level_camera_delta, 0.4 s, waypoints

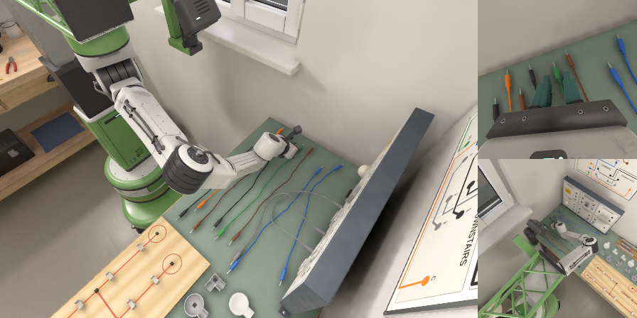R 221 784 618, 60 64 47, 62 0 -79, 26. Base. Camera 1691, -2 81 58, 100 2 0

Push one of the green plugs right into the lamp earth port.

R524526520500500500500 B500500500
